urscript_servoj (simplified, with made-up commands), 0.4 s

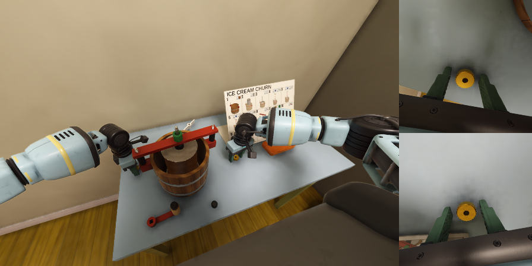R joints 103 53 -95 99 -103 74 -142, 501 -303 12, 0 -1 -100, -17 99 -1, 48. L joints 108 25 -100 74 85 -73 150, 585 157 14, 0 0 -100, -99 -17 0, 49. Torso joints 384. Base. Head -18 45. Camera 200 -25 549, 67 -21 -71, -30 -95 0
right: servoj([1.7933, 0.9259, -1.6592, 1.7271, -1.7987, 1.2998, -2.4703])
right: rq_move(144)
left: servoj([1.8900, 0.4339, -1.7525, 1.2867, 1.4850, -1.2788, 2.6214])
left: rq_move(142)
set_torso([0.384])
set_base([0.000, 0.000, 0.0000])
set_head([-0.3056, 0.7853])

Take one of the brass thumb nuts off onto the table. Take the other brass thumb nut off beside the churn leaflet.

right: servoj([1.8432, 0.9421, -1.6478, 1.7667, -1.7651, 1.3490, -2.4561])
right: rq_move(143)
left: servoj([1.9307, 0.4563, -1.7469, 1.3391, 1.4989, -1.3045, 2.5971])
set_base([0.000, 0.000, 0.0002])
